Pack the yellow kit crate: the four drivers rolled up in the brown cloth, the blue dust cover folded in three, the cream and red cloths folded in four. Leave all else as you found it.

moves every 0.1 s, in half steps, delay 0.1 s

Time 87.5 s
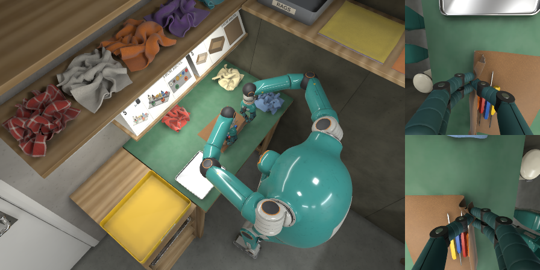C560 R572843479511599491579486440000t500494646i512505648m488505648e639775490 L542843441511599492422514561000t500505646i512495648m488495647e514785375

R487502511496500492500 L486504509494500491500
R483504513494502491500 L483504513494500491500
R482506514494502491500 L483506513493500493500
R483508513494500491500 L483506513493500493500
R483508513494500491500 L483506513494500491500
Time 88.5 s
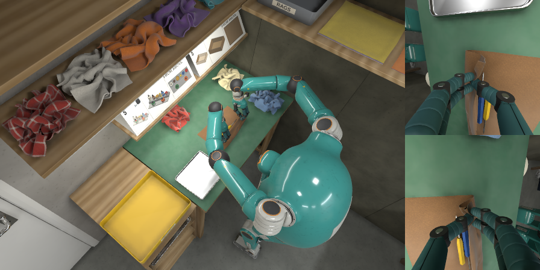C560 R564846485524595481575469441000t500494646i512505648m488505648e623779488 L535847447524595482425531559000t500505646i512495648m488495647e525783383

R490512507498500496500 L490512507497498498500
R494508505500500497500 L492508504498498499500
L495504504
R499500502 L499502502500500500500
R500500503500500500500
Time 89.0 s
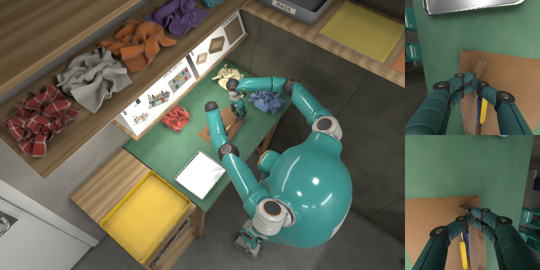C560 R562849487527594479574466442000t500494646i512505648m488505648e618781486 L532849448527594479425534557000t500505646i512495648m488495647e535780390

hold
hold
R500500500
hold
hold
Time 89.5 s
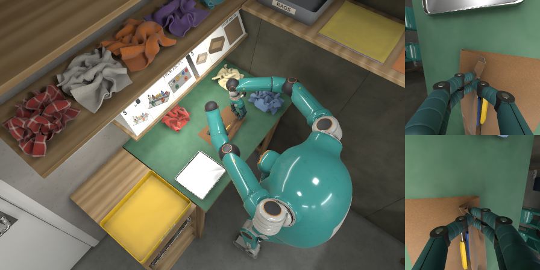C560 R562849487527594479574466442000t500494646i512505648m488505648e618781486 L532849449527594479425534557000t500505646i512495648m488495647e535780390

R498502499505500506500 L498500503504502508500
R497504498511500515500 L496502505511502515500
R497502498513500519500t500523487i500481490m500481490 L499504502513500517500t500478487i500520490m500518491
R497500500514500518500t500515492i500488494m500488494 L499502502513500517500t500486492i500513493m500511494
R496500502513500517500t500503497i500498497m500498497 L498500503513500517500t500497497i500502497m500502498
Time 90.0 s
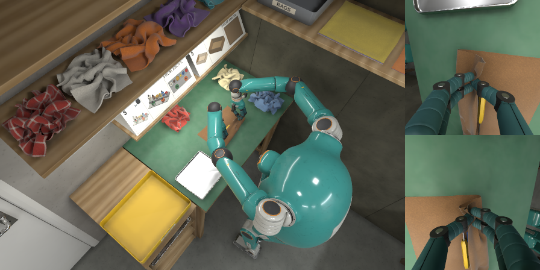C560 R561849487519597486577477440000t500494646i512505648m488505648e623780488 L532850449519597485423524559000t500505646i512495648m488495647e526783384

R496500502509500514500t500494499i500507499m500507499 L498500503512500514500t500507499i500493498m500493499
R498502503508500513500t500496499i500504499m500503499 L496500502511500513500t500505500i500496499m500496500
R496502502509500511500t500489500i500510500m500510500 L496500502509500511500t500512501i500489500m500489500
R495500504509500511500t500494500i500506500m500506500 L498500503507500510500t500507500i500494500m500494500
R496498502509500511500t500492500i500508500m500508500 L496500505507500510500t500508500i500492500m500492500
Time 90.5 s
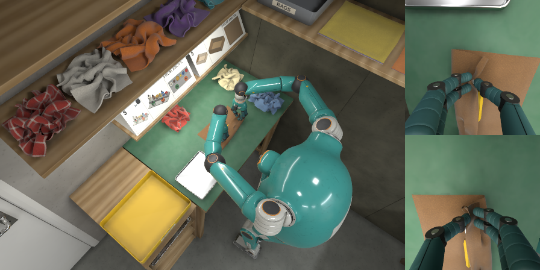C560 R560850488506600496579493439005t500488645i512510646m488510647e630779489 L531850450505600496421507561004t500512645i512490646m488490647e519784379

R496500502509500511500t500496500 L495498504509500511500t500503500i500496500
R496500505509500511500t500494500i500506500m500506500 L496498502509500511500t500505500i500494500m500493500
R495500504507500510500 L496500502509500509500t500504500m500495500
hold
Ri500502500m500502500 L500502500502500501500
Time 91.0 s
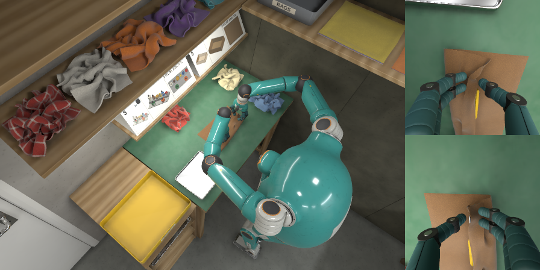C560 R558850489495600504579506439023t500479645i512519646m488519647e634779490 L529850451495600503421494561023t500520645i512481646m488480647e516784377

L502500501
hold
hold
hold
R499498492502500504500t500498500i500502500m500502500 L500500500502500504500t500502500i500498500m500498500
R496496482504500508500t500496500i500504500m500504500 L500500503505500506500t500504500i500495500m500496500
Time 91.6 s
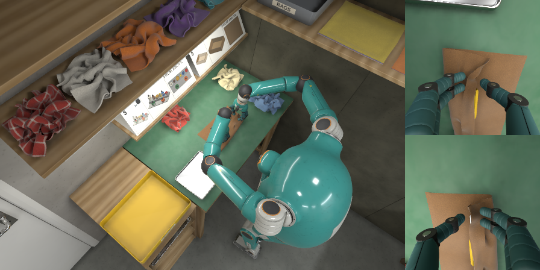C560 R558850489495600504579507439026t500478645i512521646m488521647e634779490 L529850451495600504421493561026t500522645i512479646m488479647e516784377

R496496478506500509500m500504500 L500500503506500509500t500504500
R495500479507500507500t500496500i500504500m500504500 L500500503506500509500t500504500i500496500m500496500
R494506484507500510500t500496500i500504500m500504500 L499504504509500511500t500504500i500496500m500496500
R493512485509500511500 L498510503509500511500
R497510490507500507500 L500508500505500506500
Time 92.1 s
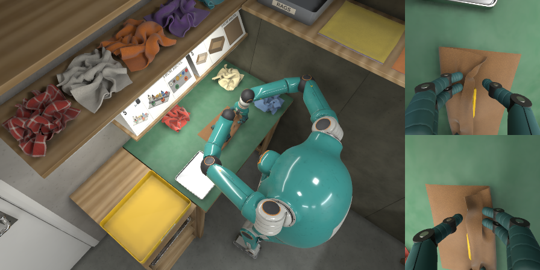C560 R557849484487599510578517440036t500473645i512526647m488526647e637779490 L529850452486599510422483561036t500527645i512474646m488474647e515784376

L500502500
hold
hold
hold
hold
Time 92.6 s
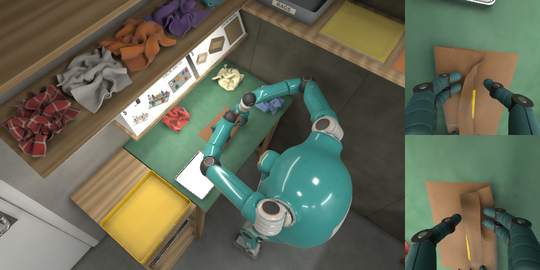C560 R556851483484598513577521440040t500471645i512528647m488528647e638780489 L529851453484598513423479560040t500529645i512472646m488472647e515784375

hold
R495498504 L495500504
R490498507 L491500506
R487500511 L490500507
R487502511 L490500507
R489500509 L491500509
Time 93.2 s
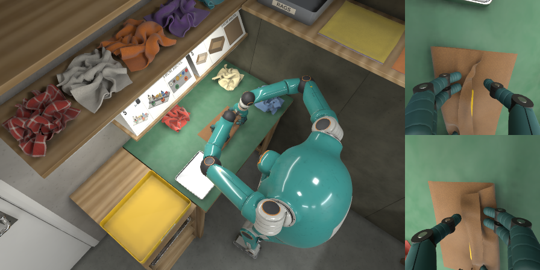C560 R555851484484598513577521440040t500471645i512528647m488528647e636780489 L527851454484598512423479560040t500529645i512472646m488472647e515784376

R489500509 L489500509
R487500511 L489500509
R486500509 L490500507
R487500508 L491500509502498501500
R489500509 L491498509
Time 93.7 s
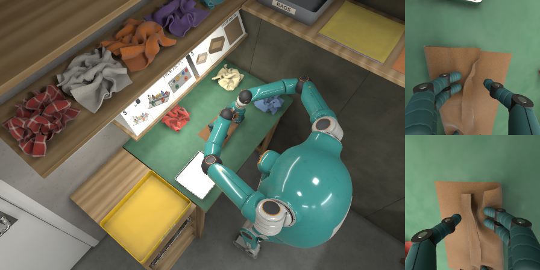C560 R551851487484598513577521440040t500471645i512528647m488528647e633781489 L525851456484598512423480560040t500529645i512472646m488472647e516783377

L494498505500500500500
hold
hold
R500500500
Lt500498500i500502500m500502500
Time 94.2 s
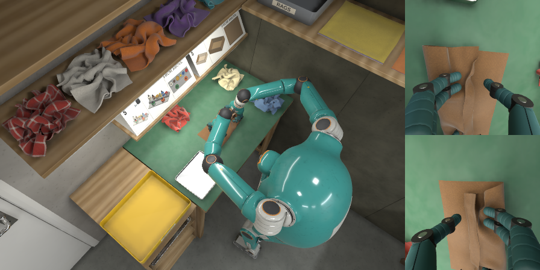C560 R550851488484598513577521440040t500471645i512528647m488528647e632781489 L523851457484598513423479560040t500529645i512472646m488472647e517783378

L498502499496500495500t500494499i500504500m500505499
L498504499494500491500t500497500i500503500m500504500
L500504500493500490500t500497499m500503499
L501504498491500489500t500491498i500507499m500507499
L501504498491500489500t500496500i500504500m500504500
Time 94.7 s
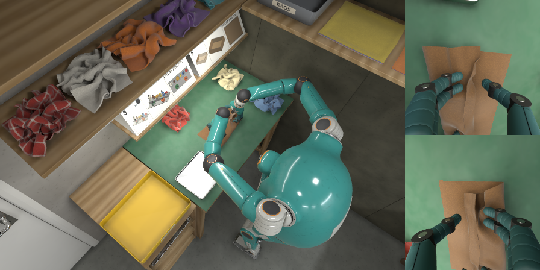C560 R550851488484598513577521440040t500471645i512528647m488528647e632781489 L523851457489599509422486560032t500525645i512475646m488476646e518783379

L498504499491500489500t500497500i500502500m500502500
L498502499493500490500t500492498i500507498m500507498
L500500500493502490500t500501500i500500501m500500501
L500500500t500494498i500506499m500506499
L500500500498500499500t500503502i500500501m500499501
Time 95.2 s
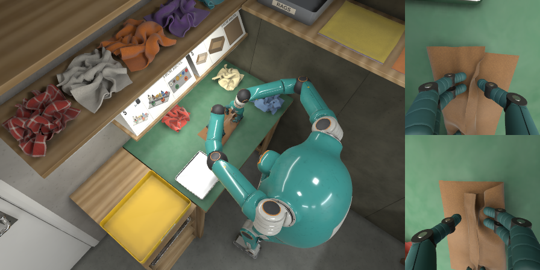C560 R550851488484598513577521440040t500471645i512528647m488528647e632781489 L523852456499600501421499561017t500516643i512482645m488483645e522783382

Lt500496499i500503499m500503499
L500500500t500501502i500501501m500501501
Lt500498500i500502500m500502500
Lt500492497i500508498m500507498
Lt500499500i500501500m500501500
L501500498t500495499i500505499m500505499
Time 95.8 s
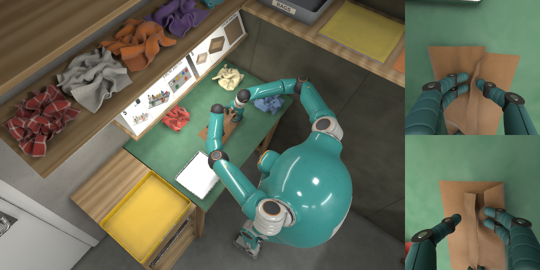C560 R550851488484598513577521440040t500471645i512528647m488528647e632781489 L523852456500600500421500561009t500513643i512487645m488487645e523783382

Lt500504502i500498501m500498501
Lt500495499i500505499m500504499
Lt500502502i500499501m500499501
Lt500496498i500503499m500503499
Lt500503501i500497501m500497501
Lt500497499i500502500m500502500
Lt500501502i500500501m500500501
Lt500498499i500502499m500502499
Lt500490496i500509497m500508497
Lt500498500i500501500m500501500
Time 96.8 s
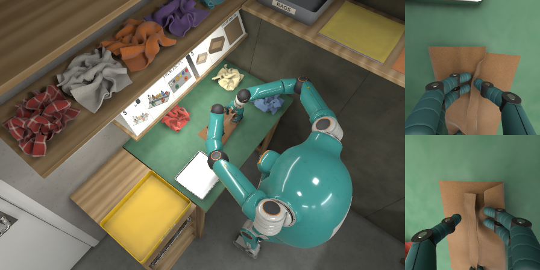C560 R550851488484598513577521440040t500471645i512528647m488528647e632781489 L524852456500600500421500561005t500511644i512489646m488489646e523783382

Lt500493498i500505499m500505499
Lt500489494i500509496m500510496
Lt500489494i500509496m500510496
Lt500487493i500511495m500512495
L503500500t500487493
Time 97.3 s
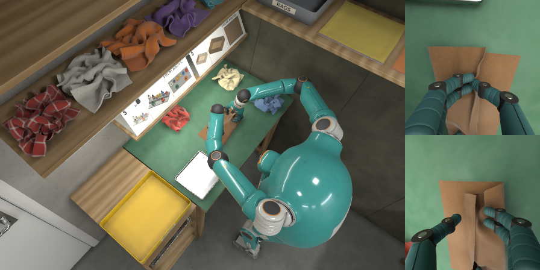C560 R550851488484598513577521440040t500471645i512528647m488528647e632781489 L524852456500600500421500561000t500505642i512495644m488493644e523783382

Lt500486493
Li500509496m500512495
hold
hold
Li500510496
hold
Lt500486492
Lm500513494
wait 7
L497496500
L496490502
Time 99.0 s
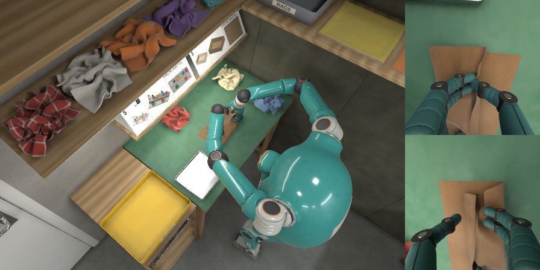C560 R550851488484598513577521440040t500471645i512528647m488528647e632781489 L524852456500600500421500561000t500504642i512497644m488494645e523783382

L495486504
L495486504
L495488504
L495488504
L496488502
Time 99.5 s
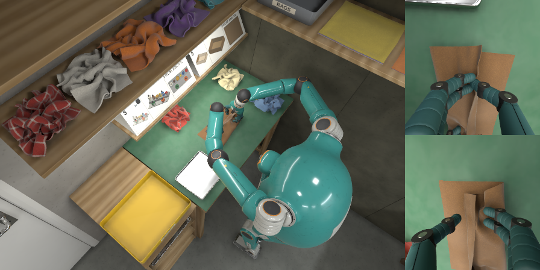C560 R550851488484598513577521440040t500471645i512528647m488528647e632781489 L523849457500600500421500561000t500504642i512497644m488494645e523781383

L496488502
hold
hold
L500500500
hold
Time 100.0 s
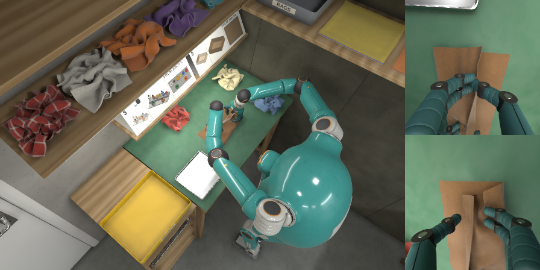C560 R550851488484598513577521440040t500471645i512528647m488528647e632781489 L522847457500600500421500561000t500504642i512497644m488494645e523779383

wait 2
R495500504498500499500t500501500i500499500m500499500
R490500507
R489500509498500499500t500504499i500497499m500496499
R490502510498500499500t500502500i500498500m500498500
R490502510497500498500t500506499i500495499m500495499
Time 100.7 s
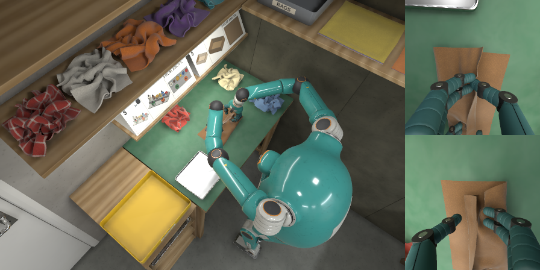C560 R548851489484598512577520440038t500472645i512527646m488527647e630781489 L522847457500600500421500561000t500504642i512497644m488494645e523779383

R490502507498500496500t500502500i500498500m500497500
R494502505496500495500t500503500i500498500
R496504502493500493500t500508498i500493499m500493499
R499502502494500491500t500500501i500500501m500500501
R497502500494498491500t500505499i500496499m500495499
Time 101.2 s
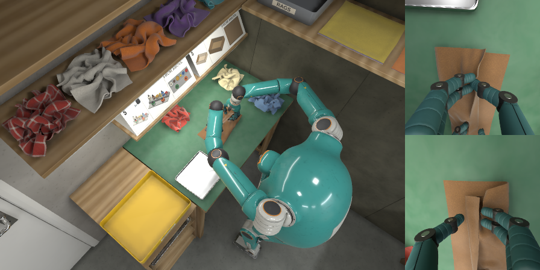C560 R546851491489599508578514439028t500478645i512523646m488522646e626782488 L522847457500600500421500561000t500504642i512497644m488494645e523779383

R499502502493498493500t500500502i500499501m500499501
R499504502493500493500t500503499i500497499m500497499
Rt500510497i500491498m500491498
Rt500501500i500499500m500499500
Rt500507498i500495499m500495499
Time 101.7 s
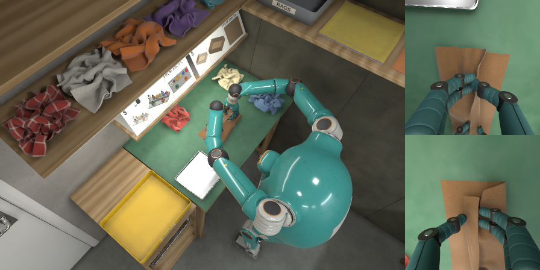C560 R546852491496600502579505439018t500483644i512518645m488517646e622782487 L522847457500600500421500561000t500504642i512497644m488494645e523779383

Rt500495503i500502502m500504502
Rt500496502m500503501
hold
hold
hold
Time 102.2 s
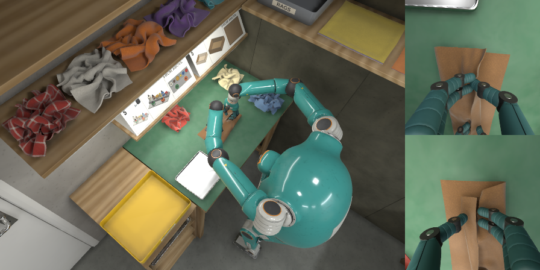C560 R546852491495600503579505439019t500482646i512518647m488518646e622782487 L522847457500600500421500561000t500504642i512497644m488494645e523779383

R500492500500500497500t500497500i500503500m500502500 L500496500498500499500
R500482500498500496500t500496500i500504500m500504500 L500494500
R500478500498500496500t500495500i500505500m500504500 L500492500
R502480501498500496500 L501490498
R500484500498500496500t500496500i500504500m500504500 L501486498
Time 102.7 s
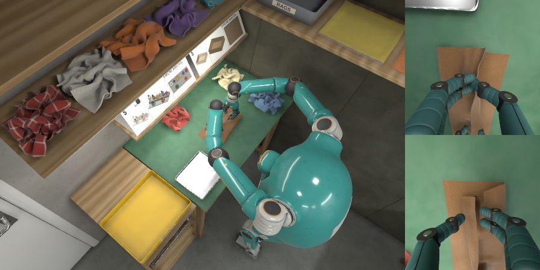C560 R546848491498600502579503439027t500477646i512521647m488521647e621781487 L522845457500600499421500561000t500504642i512497644m488494645e523779383

R500486500498502496500t500497500i500503500m500504500 L502484497
R500488497t500496500i500505500m500505500 L501484496
R500488497i500503500 L501484496
R502490497t500495500i500505500m500505500 L502484497i500509495
R502492494m500503500 L505482496
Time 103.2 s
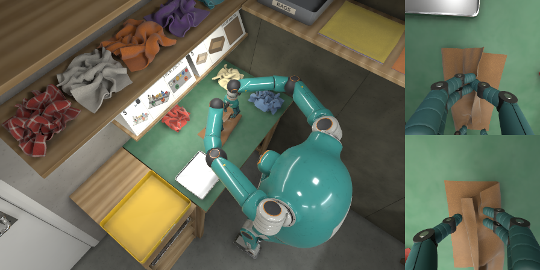C560 R546845491500600500579500438037t500472646i512527647m488527647e620779487 L522841456500600500421500561000t500504642i512497644m488494645e521777382

R500494493t500496500i500504500m500504500 L504480495
R500494493t500497500i500503500m500503500 L502480494
R502494494t500497500i500504500m500504500 L502482494
R502496494 L504484495
R501498496 L502490497
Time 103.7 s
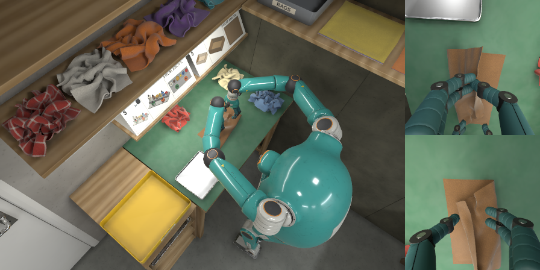C560 R547843489500600500579500438048t500467646i512532647m488532647e621778488 L523836455500600500421500561000t500504642i512498644m488494645e518775381

L501496498
hold
hold
hold
hold
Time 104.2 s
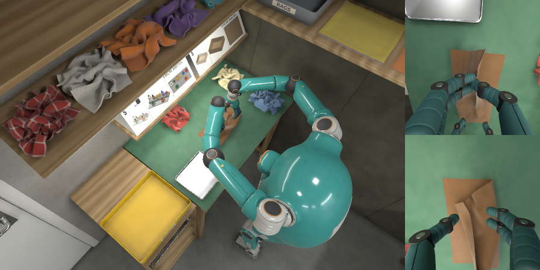C560 R547843489500600500579500438050t500467646i512533647m488533647e621778488 L523835455500600500421500561000t500504642i512498644m488494645e517774381

hold
hold
hold
hold
hold
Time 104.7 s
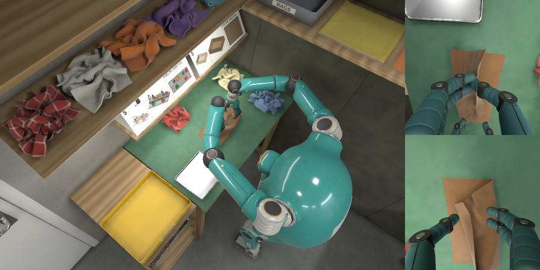C560 R547843489500600500579500438050t500467646i512533647m488533647e621778488 L523835455500600500421500561000t500504642i512498644m488494645e517774381

hold
hold
hold
hold
hold
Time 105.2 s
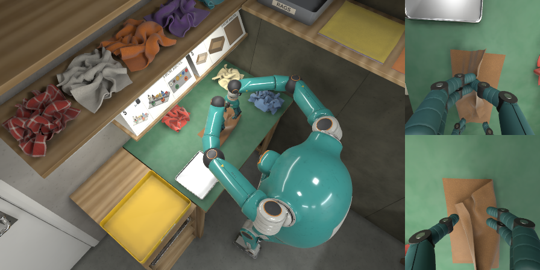C560 R547843489500600500579500438050t500467646i512533647m488533647e621778488 L523835455500600500421500561000t500504642i512498644m488494645e517774381

hold
hold
R491498491496500502500i500499500m500499500 L500498500501500498500
R483494483491498506500t500501500 L499496502504500498500
R478492479490498507500i500498500 L497496500505500496500
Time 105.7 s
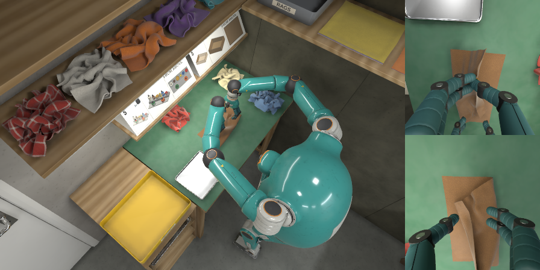C560 R545843487499600498579500439049t500467646i512533647m488533647e620778487 L523835455501600500421501561000t500504642i512498644m488494645e517774381

R479494478489500509500i500499500 L497496500505500496500
R479496478489500509500t500505499i500496499m500496499 L499496502505500496500
R481496479487500511500t500503500i500496500m500497500 L498494503505498496500
R478498479487500511500t500505499i500496499m500497499 L496494502506498495500
R480502480486500509500t500510498i500492499m500492499 L497494500506500495500
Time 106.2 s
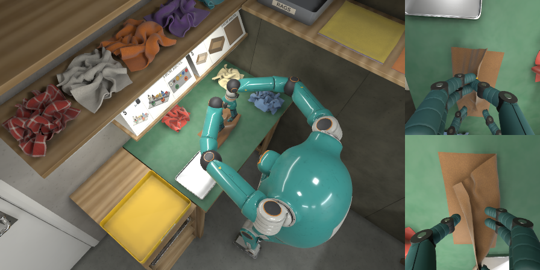C560 R539841481490599487579500439042t500470645i512529647m488530646e619780487 L523833455504600505421500561000t500504642i512498644m488494644e515775378

R480508480486500509500t500501500i500499500m500499500 L497494500507500493500
R484512484489500509500t500507498i500494499m500494499 L496494502509500494500
R493510490494500505500t500497501i500501501m500500501
R498502496498500503500 L500498500501500498500
hold
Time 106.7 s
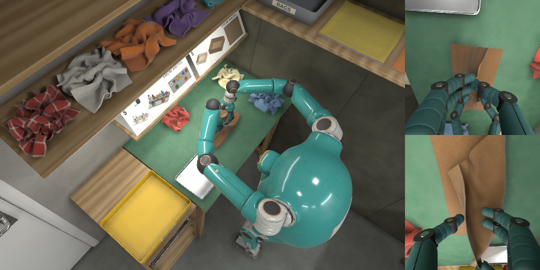C560 R535843477484596478579500439032t500476644i512525646m488525646e619783486 L522832456508599511421500561000t500504642i512498644m488494644e511776375

R500500500i500501500
hold
hold
hold
hold
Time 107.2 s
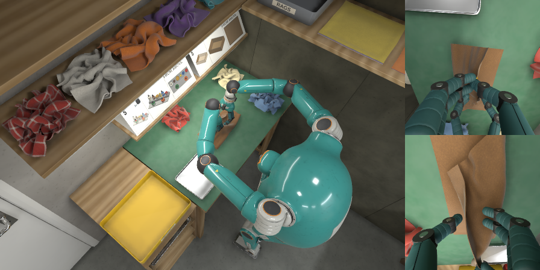C560 R535843477483596478579500439036t500473645i512526647m488526647e619784486 L522832456509599511421500561000t500504642i512498644m488494644e511776375

hold
hold
hold
hold
hold
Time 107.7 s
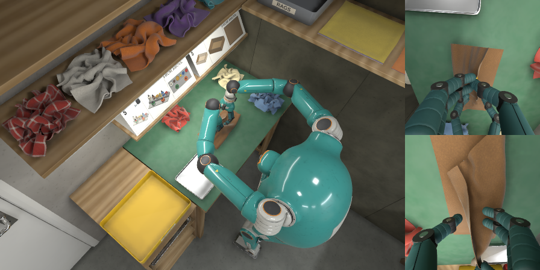C560 R535843477483596478579500439036t500473645i512526647m488526647e619784486 L522832456509599511421500561000t500504642i512498644m488494644e511776375

hold
hold
hold
hold
hold
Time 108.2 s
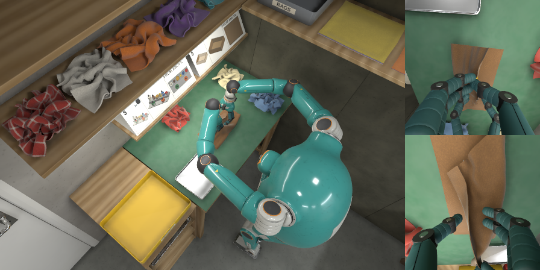C560 R535843477483596478579500439036t500473645i512526647m488526647e619784486 L522832456509599511421500561000t500504642i512498644m488494644e511776375

hold
hold
hold
hold
hold
hold
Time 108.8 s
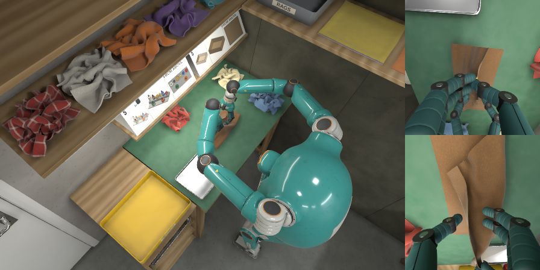C560 R535843477483596478579500439036t500473645i512526647m488526647e619784486 L522832456509599511421500561000t500504642i512498644m488494644e511776375

hold
hold
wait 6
Lm500512495
hold
hold
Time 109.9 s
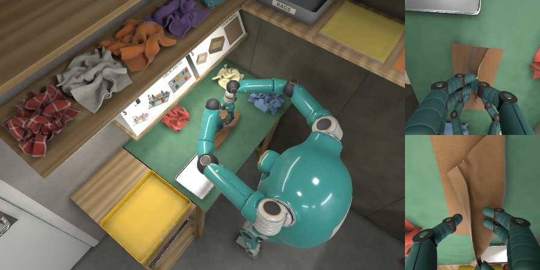C560 R535843477483596478579500439036t500473645i512526647m488526647e619784486 L522832456509599511421500561000t500504643i512498644m488494645e511776375

hold
hold
hold
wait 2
R496508502499500502500t500501500i500498500m500498500
R493514503497500500500t500503500
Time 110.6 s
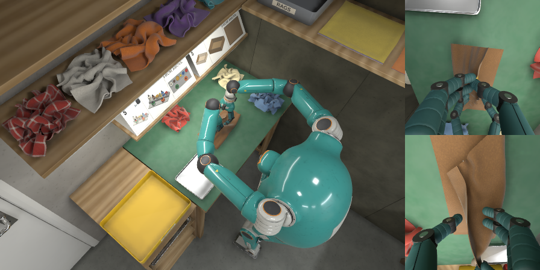C560 R535843477483596478579500439036t500473645i512526647m488526647e619784486 L522832456509599511421500561000t500504643i512498644m488494645e511776375

R490516503496500502500t500510497i500493498m500493498
R492514501t500504500i500495500m500495500
R494514501499502502500t500503500
R496512499499500502500t500501502i500497501m500497501
R497510500t500503501i500496500m500496500
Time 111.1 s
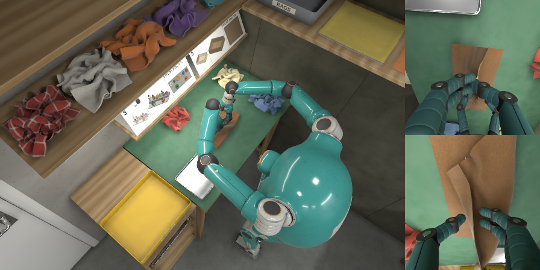C560 R533847478482595476579500439024t500479645i512520646m488520646e618786485 L522832456509599511421500561000t500504643i512498644m488494645e511776375

R498508499i500496500m500496500
R498504499t500504499i500496499m500496499
Rt500502500i500498500m500499500
Rt500506498i500496499m500496499
Rt500510496i500493498m500493498
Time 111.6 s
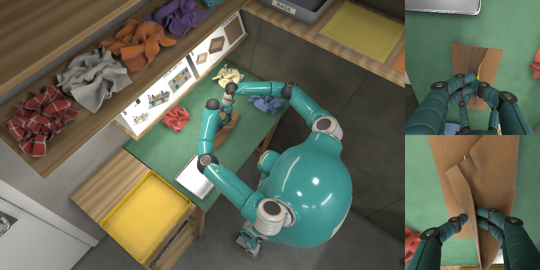C560 R533849477481595475579500439016t500483645i512516646m488516646e617787484 L522832456509599511421500561000t500504643i512498644m488494645e511776375

Rt500512495i500491497m500491497
Rt500507498i500495499m500494499
Rt500500501i500499500m500499500
Rt500501501i500498500m500498500
Rt500509496i500492497m500492497
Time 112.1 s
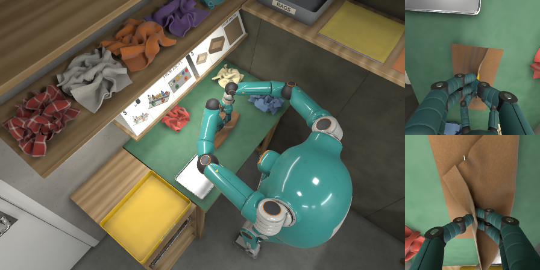C560 R533849477481595475579500439000t500493642i512509644m488509644e617787484 L522832456509599511421500561000t500504643i512498644m488494645e511776375

Rt500514493i500489495m500489495
Ri500489496m500489496
hold
Rt500512494
Rt500513494
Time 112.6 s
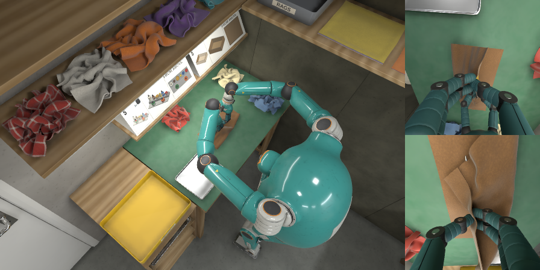C560 R533848477481595475579500439000t500495642i512505644m488507644e617787484 L522832456509599511421500561000t500504643i512498644m488494645e511776375

R502498501t500513493i500490496m500489495
R503496502t500514493m500488495 L500502500
R506490502501500498500i500489495 L502502501
R510484503502502497500 L503502500
R512482504504502498500 L504502498503502500500
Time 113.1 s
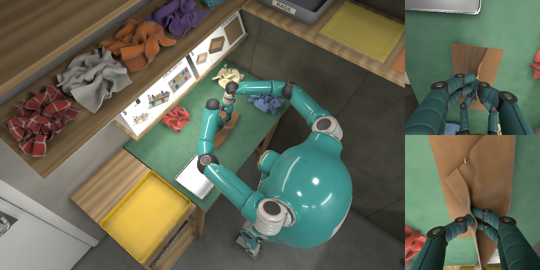C560 R534847478482595476579500439000t500495643i512505644m488507645e618786485 L522832456509599511421500561000t500504643i512498644m488494645e511776375

R514480505504500498500m500487494 L504504498
R512480504502500497500t500514492 L503504500
R510480503502500497500 L504502501
R513482502505500496500 L506502499
R514480501505500496500 L506500499501500498500
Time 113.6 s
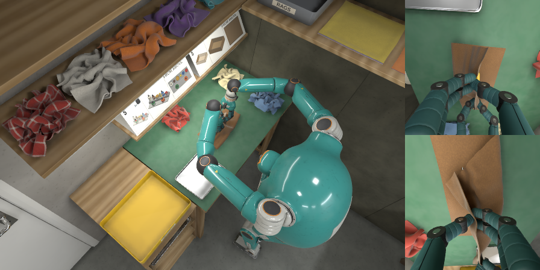C560 R537842479484597480579500438000t500495643i512505644m488506645e620783486 L524833456509599512421500561000t500504643i512498644m488494645e511777374

R514480498504500495500 L504500498
R512480497504500495500 L504500498
R512482497505500496500 L504500498
R512482497505498496500 L504500498503500500500
R514484495 L504500498
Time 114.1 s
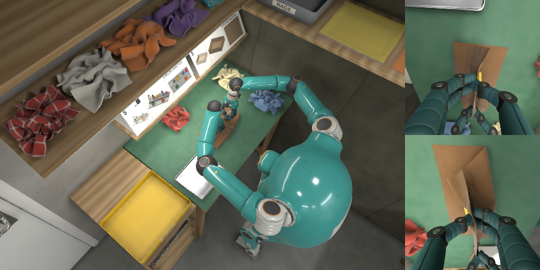C560 R541836478488598484579500438000t500495643i512505644m488506645e622779488 L525833455510599513421500561000t500504643i512498644m488494645e510777374

R511486495502500497500 L503500500501500498500
R507490497
R501496498501500498500
hold
R500500500
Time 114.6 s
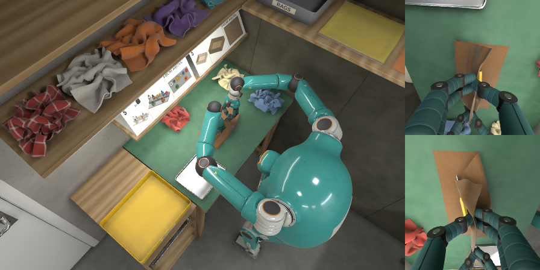C560 R543834477490598486579499439000t500495643i512505644m488506645e623777488 L525833455511598514421500561000t500504643i512498644m488494645e510778373

hold
hold
hold
hold
hold
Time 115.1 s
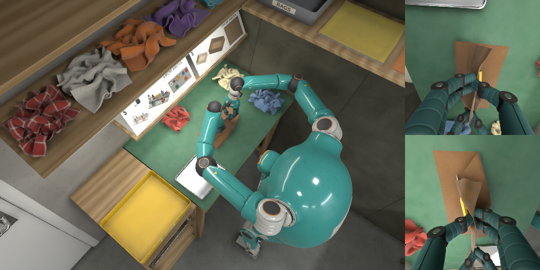C560 R543834477490598486579499439000t500495643i512505644m488506645e623777488 L525833455511598514421500561000t500504643i512498644m488494645e510778373

hold
hold
hold
hold
hold
